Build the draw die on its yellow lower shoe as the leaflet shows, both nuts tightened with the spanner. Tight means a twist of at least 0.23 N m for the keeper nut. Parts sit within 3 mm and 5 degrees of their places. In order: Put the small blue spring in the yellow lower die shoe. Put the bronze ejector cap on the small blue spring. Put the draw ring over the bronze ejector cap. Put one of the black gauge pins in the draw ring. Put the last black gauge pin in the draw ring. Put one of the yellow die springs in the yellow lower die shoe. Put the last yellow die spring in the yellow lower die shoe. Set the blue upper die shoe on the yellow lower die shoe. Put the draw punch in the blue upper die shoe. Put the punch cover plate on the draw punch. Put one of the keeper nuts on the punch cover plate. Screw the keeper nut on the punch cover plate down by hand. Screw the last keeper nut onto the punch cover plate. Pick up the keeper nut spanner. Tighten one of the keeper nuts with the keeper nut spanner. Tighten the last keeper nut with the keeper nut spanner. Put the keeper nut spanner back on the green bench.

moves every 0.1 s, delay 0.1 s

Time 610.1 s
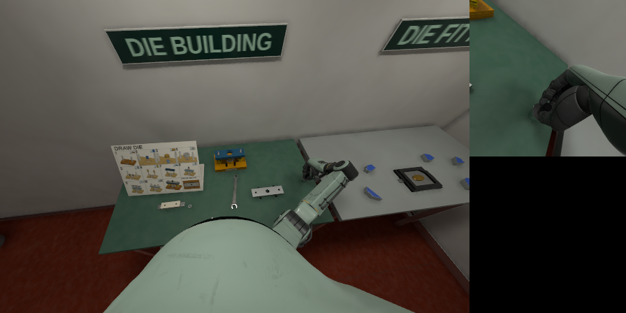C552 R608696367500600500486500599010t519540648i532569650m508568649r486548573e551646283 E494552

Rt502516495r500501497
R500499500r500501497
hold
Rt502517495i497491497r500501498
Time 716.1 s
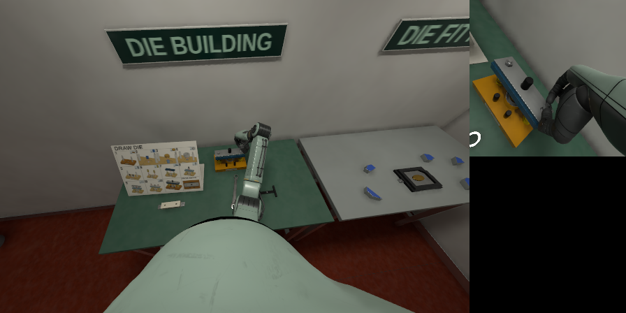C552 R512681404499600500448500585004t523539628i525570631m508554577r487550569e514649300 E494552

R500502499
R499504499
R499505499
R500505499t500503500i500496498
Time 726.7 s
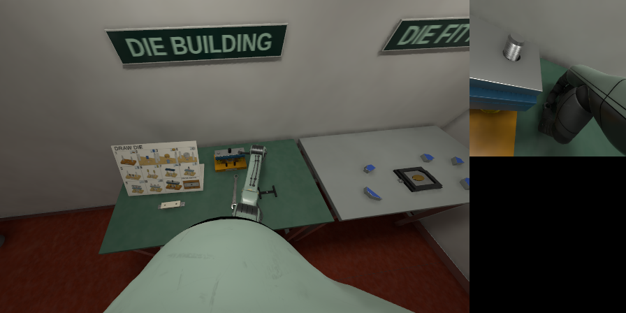C552 R537714408500600500534500594003t522538628i524570629m508552581r487549573e513654294 E494552

hold
Ri500497500m500501498r500501498
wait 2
R499499499
R499495499
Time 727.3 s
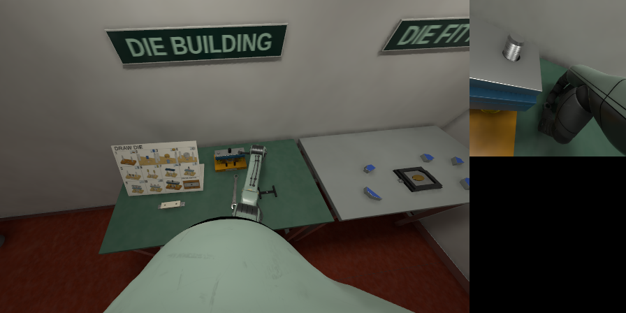C552 R537714408500600500534500594004t522538628i524570630m508553578r487550570e513654294 E494552

R500491500t500504499
R500489500
R500487500i501496498
R498485500500498500500
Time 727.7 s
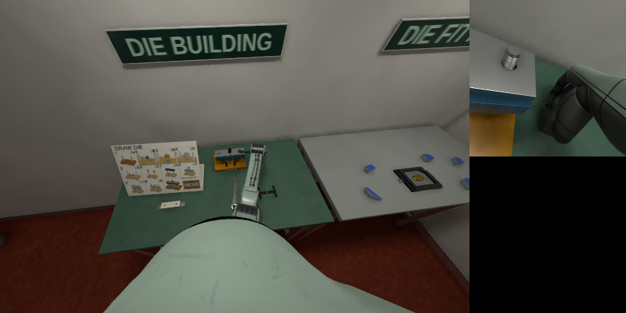C552 R537710408500600500534500594003t522539628i524570631m508553578r487550570e513654294 E494552

R493478500500493500500
R488471498499487500500
R484469497499484500500
R483471497500482500500
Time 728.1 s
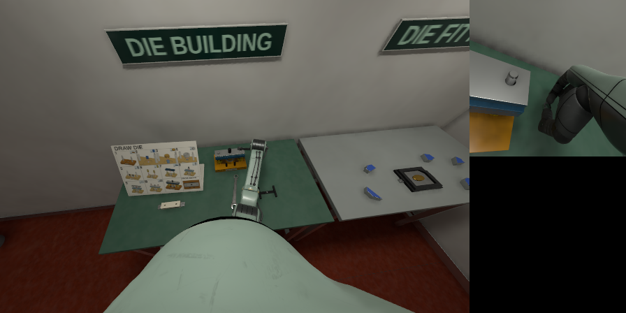C552 R533699407500600500520500598003t522539628i525570630m508553578r487550570e513654294 E494552

R482474498500481501500
R482476498499482501500
R483477498499482501500
R483478497500481501500
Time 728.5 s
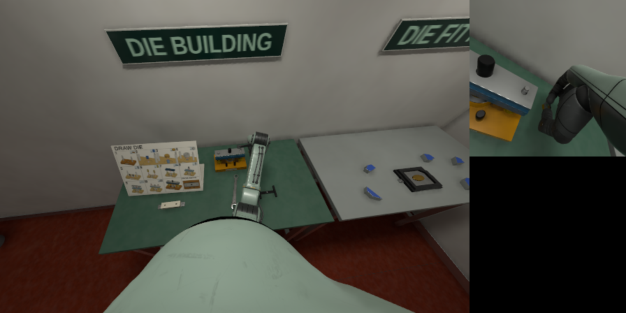C552 R525688406501600499493501600003t522539628i525570630m508553578r487550570e513652296 E494552

R482480497500481501500
R482483497499482501500
R483486498499482501500
R484491498500482501500
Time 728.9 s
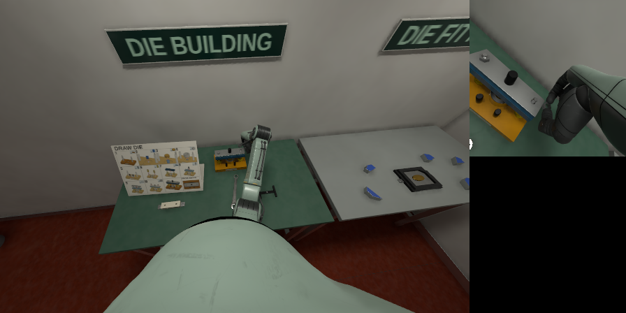C552 R517680405500600500465500594003t522539628i525570630m508553578r487550570e514650299 E494552

R487502498500486500500
R491509499499491500500
R495507499499496501500
R498502500500499501500
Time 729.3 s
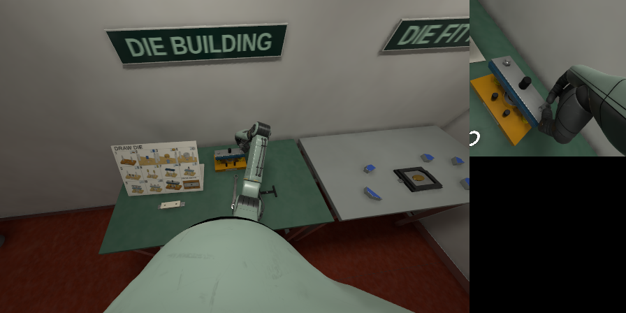C552 R512681404501600499448501586003t522539628i525570630m508553578r487550570e514649301 E494552

hold
hold
hold
R501502500
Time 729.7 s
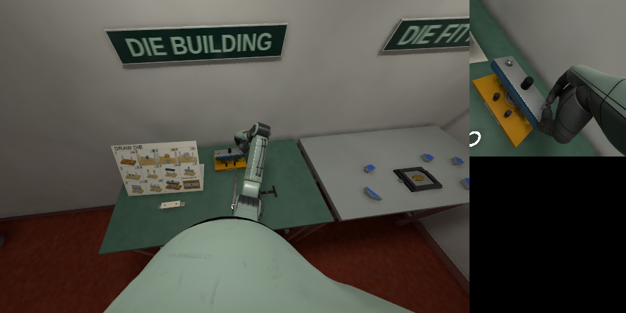C552 R512681404500600499448501586003t522539628i525570630m508553578r487550570e514649301 E494552

R501504500
R501504499
R501505499
R500506499
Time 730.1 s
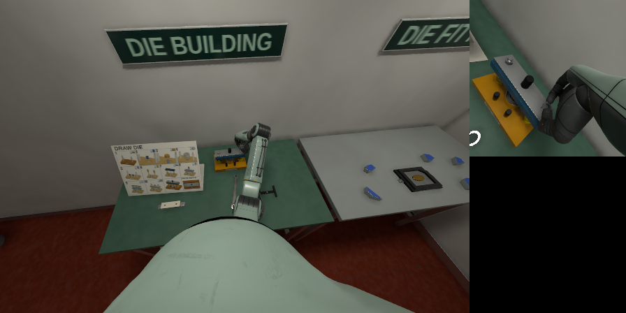C552 R512683404500600499448501586004t522539628i524570630m508553578r487550570e514649300 E494552

R500506499
R500504500
hold
hold
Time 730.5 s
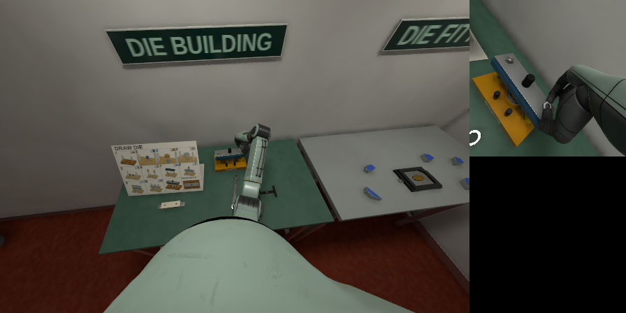C552 R512683404500600499448501586003t522540628i525570630m508553578r487550570e514650300 E494552

R500505500
R500506500
R500506499
hold
